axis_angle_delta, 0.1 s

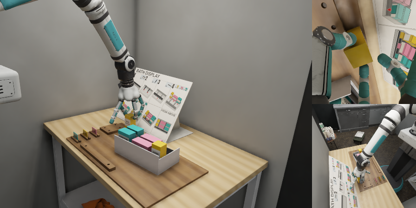R 692 43 93, 17 0 -99, 29 -96 5, 48, tips 0 -32 146, 113 -37 129, 19 26 146, -19 26 146, -113 -36 129. Base. Camera -63 -767 518, 72 62 -32, 67 -74 4

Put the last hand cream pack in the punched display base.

position: 0.1 0.0 0.0; gripper: 4.6; thumb: 0.0 0.1 0.0; index: 0.0 0.1 0.0; middle: 0.0 0.0 0.0; ring: 0.1 -0.1 0.0; little: 0.0 0.0 0.0
base: 0.0 0.0 0.0
